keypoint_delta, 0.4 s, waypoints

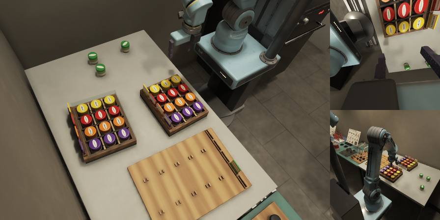R 143 633 703, 0 100 -1, -84 -1 -54, 72. Base. Camera 861, 8 84 54, 100 -9 0

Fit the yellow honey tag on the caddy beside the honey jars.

R503500501501499501501500501 B500500500
